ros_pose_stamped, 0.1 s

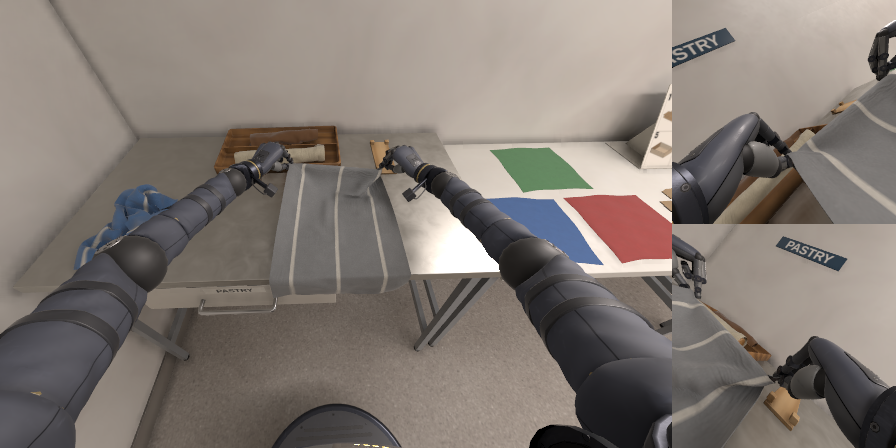R 813 -196 932, 63 38 -68, 58 35 73, 0, tips 13 48 122, 23 49 125, 4 50 125, -13 47 122, -27 49 109. L 823 108 946, 60 -38 -71, -59 39 -71, 0, tips 15 -38 126, 17 -51 126, 6 -45 62, -10 -43 56, -22 -42 51. Base. Head -3 49. Camera 128 -4 1437, 66 -3 -75, -5 -100 0
right_pose: {position: {x: 0.8126, y: -0.1959, z: 0.9322}, orientation: {x: 0.450, y: 0.799, z: 0.348, w: 0.197}}
right_gripper: {position: 0.0000}
right_thumb: {thumb_x: 0.0128, thumb_y: 0.0485, thumb_z: 0.1223}
right_index: {index_x: 0.0228, index_y: 0.0494, index_z: 0.1254}
right_middle: {middle_x: 0.0038, middle_y: 0.0496, middle_z: 0.1255}
right_ring: {ring_x: -0.0127, ring_y: 0.0472, ring_z: 0.1219}
right_little: {little_x: -0.0273, little_y: 0.0492, little_z: 0.1087}
left_pose: {position: {x: 0.8233, y: 0.1076, z: 0.9457}, orientation: {x: -0.442, y: 0.812, z: -0.333, w: 0.185}}
left_gripper: {position: 0.0000}
left_thumb: {thumb_x: 0.0153, thumb_y: -0.0378, thumb_z: 0.1255}
left_index: {index_x: 0.0169, index_y: -0.0511, index_z: 0.1256}
left_middle: {middle_x: 0.0062, middle_y: -0.0449, middle_z: 0.0625}
left_ring: {ring_x: -0.0102, ring_y: -0.0432, ring_z: 0.0558}
left_little: {little_x: -0.0218, little_y: -0.0419, little_z: 0.0509}
base: {forward: 0.0000, left: 0.0000, turn_left: 0.000}
head: {pan: -0.052, tilt: 0.851}

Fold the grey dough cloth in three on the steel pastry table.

right_pose: {position: {x: 0.8126, y: -0.1959, z: 0.9323}, orientation: {x: 0.450, y: 0.799, z: 0.348, w: 0.197}}
right_thumb: {thumb_x: 0.0185, thumb_y: 0.0724, thumb_z: 0.1103}
right_index: {index_x: 0.0188, index_y: 0.0323, index_z: 0.1180}
right_middle: {middle_x: 0.0045, middle_y: 0.0418, middle_z: 0.1209}
right_ring: {ring_x: -0.0127, ring_y: 0.0478, ring_z: 0.1218}
left_pose: {position: {x: 0.8234, y: 0.1077, z: 0.9457}, orientation: {x: -0.442, y: 0.812, z: -0.333, w: 0.185}}
left_thumb: {thumb_x: 0.0190, thumb_y: -0.0716, thumb_z: 0.1096}
left_index: {index_x: 0.0226, index_y: -0.0205, index_z: 0.1089}
left_middle: {middle_x: 0.0062, middle_y: -0.0449, middle_z: 0.0624}
left_ring: {ring_x: -0.0103, ring_y: -0.0435, ring_z: 0.0556}
left_little: {little_x: -0.0214, little_y: -0.0419, little_z: 0.0508}
base: {forward: 0.0001, left: 0.0000, turn_left: 0.000}
